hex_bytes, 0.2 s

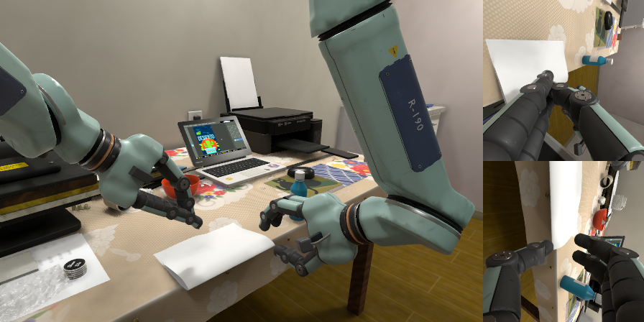R 73 307 509, -53 52 67, -30 -85 42, 32, tips 0 -28 177, 15 27 178, -15 26 178. L -91 230 497, 57 64 51, 48 -77 43, 0, tips 0 -21 174, 15 -26 191, -15 -26 191. Camera 362, 0 29 96, 100 -1 0

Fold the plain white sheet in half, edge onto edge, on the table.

7FE75C85C6666F0817C998008008008008008008008008007D580C927800800800FFF800800800800800800800800800
